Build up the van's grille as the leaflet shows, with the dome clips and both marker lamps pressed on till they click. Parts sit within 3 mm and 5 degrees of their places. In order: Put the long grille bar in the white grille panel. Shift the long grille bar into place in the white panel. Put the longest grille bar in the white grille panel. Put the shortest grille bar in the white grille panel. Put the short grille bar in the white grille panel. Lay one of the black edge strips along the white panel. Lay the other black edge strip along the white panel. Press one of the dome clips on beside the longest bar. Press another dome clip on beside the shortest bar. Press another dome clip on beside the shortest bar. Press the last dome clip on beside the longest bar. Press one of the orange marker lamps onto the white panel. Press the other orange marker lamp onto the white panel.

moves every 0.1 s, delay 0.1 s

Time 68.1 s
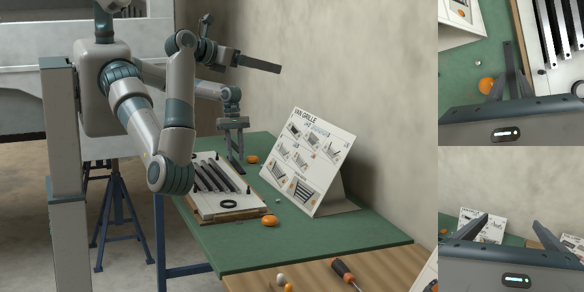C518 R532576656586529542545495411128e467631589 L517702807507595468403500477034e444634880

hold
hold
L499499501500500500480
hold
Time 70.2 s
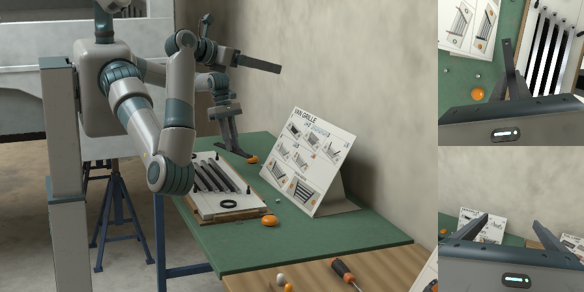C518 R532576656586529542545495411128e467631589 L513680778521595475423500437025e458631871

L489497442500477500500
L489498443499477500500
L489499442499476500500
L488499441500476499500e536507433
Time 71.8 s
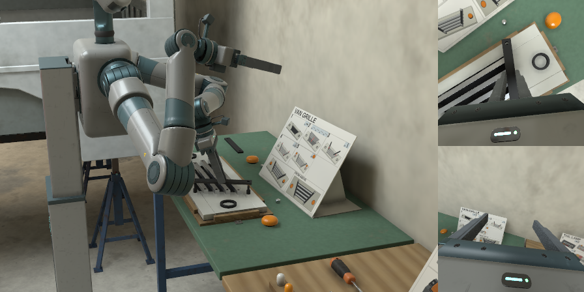C518 R532576656586529542545495411128e467630589 L502688718532595497490501401025e493627804

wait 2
L499500500
L499502500
L499504500
L499505500
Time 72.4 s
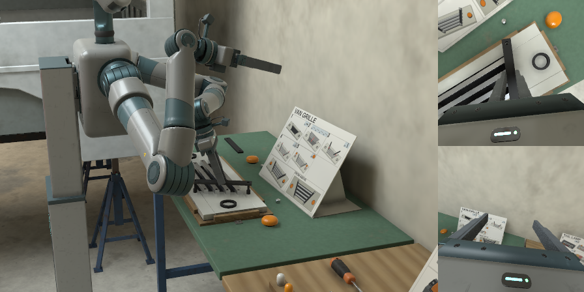C518 R532576656586529542545495411128e467630589 L502689718532595497490501401025e492627804

L499506500
L499506501
L499506501
L499506501
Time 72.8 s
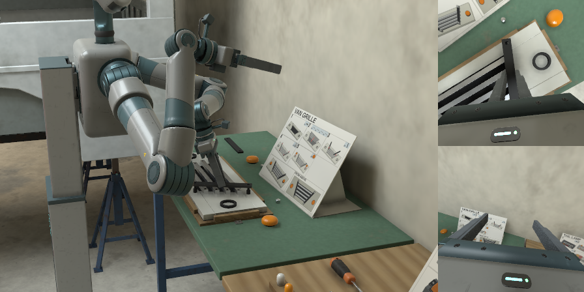C518 R532576656586529542545495411128e467630589 L502691718532595497490501401025e492628804

L499506501
L499506501
L499504501
hold
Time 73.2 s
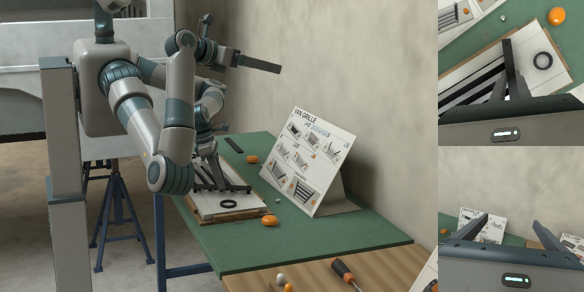C518 R532576656586529542545495411128e467630589 L502693718532595497490501401025e492630804

L498500500
hold
hold
hold
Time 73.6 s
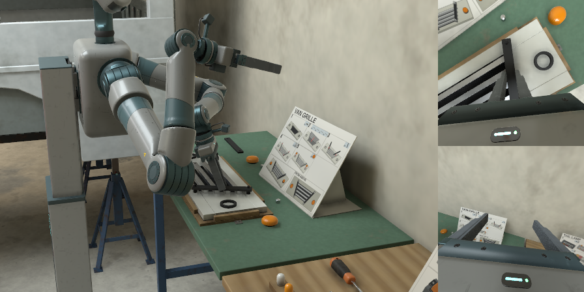C518 R532576656586529542545495411128e467630589 L502694718532595497490501401025e491630804

L499500501500500500510
hold
hold
hold
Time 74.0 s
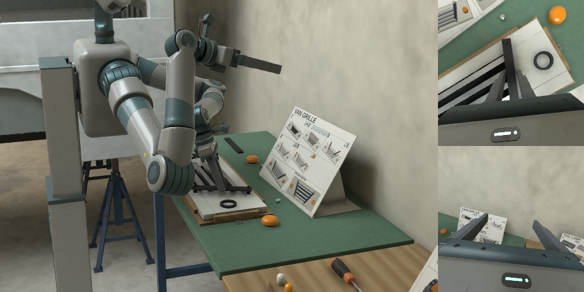C518 R532576656586529542545495411128e467630589 L502694718532595497490501401035e491630804

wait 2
L498491500
L499483502500499500500
L500472509500497500500
L502466520500494500500
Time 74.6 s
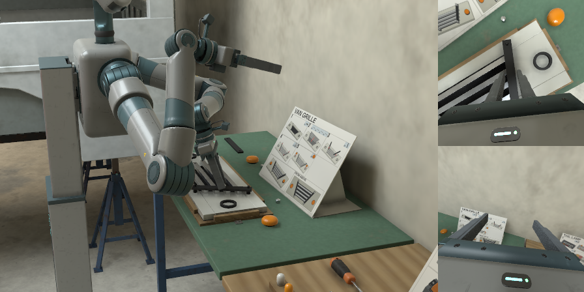C518 R532576656586529542545495411128e467630589 L502691718532595497490501400035e492629804

L505468534500490500500
L507474547500488499503e501478537
L509482555500486500500e498479544
L509487560500485500500e495479548
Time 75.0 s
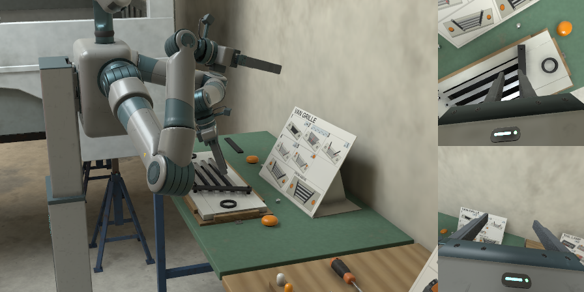C518 R532576656586529542545495411128e467630589 L504681730533594501502500400038e493624811

L510490563500484500500e493473551
L510492567500482500500e489475553
L511493570500481500500e484481555
L510496572500480500503e479490554
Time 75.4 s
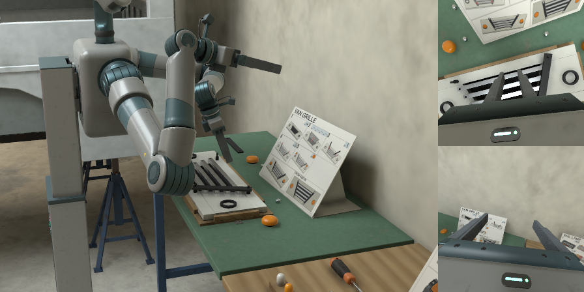C518 R532576656586529542545495411128e467631589 L508678751532594506520500402038e491615829

L510497572501479500500
L510498572501478500500
L510498572500478500500
L510499572500478500500
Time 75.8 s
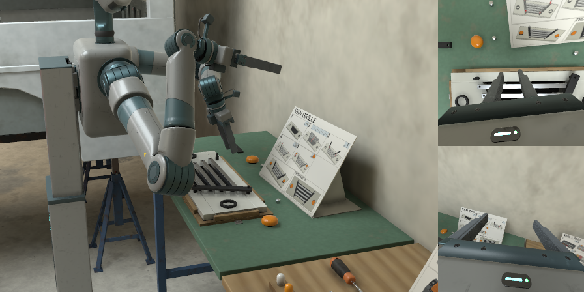C518 R532576656586529542545495411128e467631589 L512677775529595514543500410041e483613847

L510500572500478500500e470496542
L509500572501477500503e470495540
L510500572501477500500e470494537
L510500571501477500500e470496534
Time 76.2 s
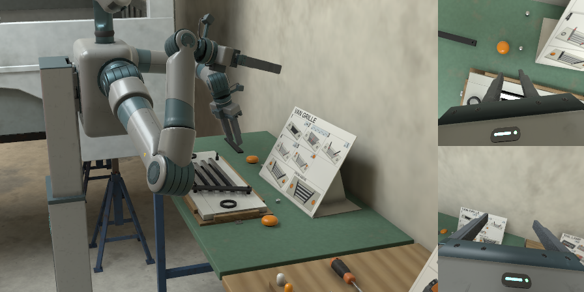C518 R532576656586529542545495411128e467631589 L516678798525595521565500424044e473612863

L510501571500477500500e470496531
L509501571500476499500
L508502572500476499500
L508501571501477499503
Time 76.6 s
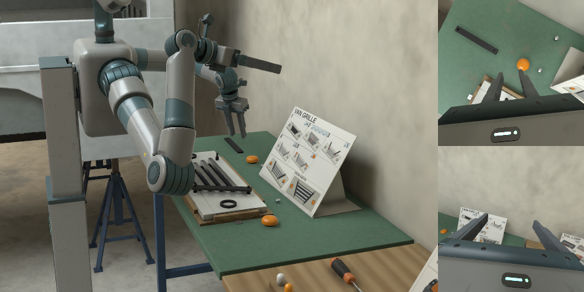C518 R532576656586529542545495411128e467631590 L520678822518595527583500444044e463610874

L509501571501477500500
L509501571501478500500
L509501571501478500500e484494513
L509501571501478499500
